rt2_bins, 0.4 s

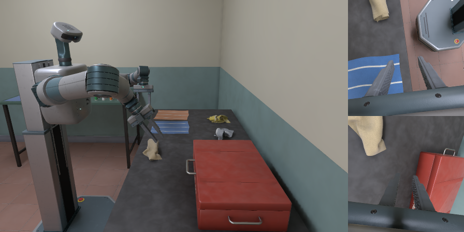R 553 -167 150, 58 -1 -82, 82 0 58, 30. L 409 278 161, 1 -26 -96, -100 0 -1, 59. Base. Camera 675 -1256 625, -4 95 -31, 100 4 -1

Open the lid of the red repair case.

0 129 126 126 128 128 128 195 129 126 128 128 128 128 138 164 62 127
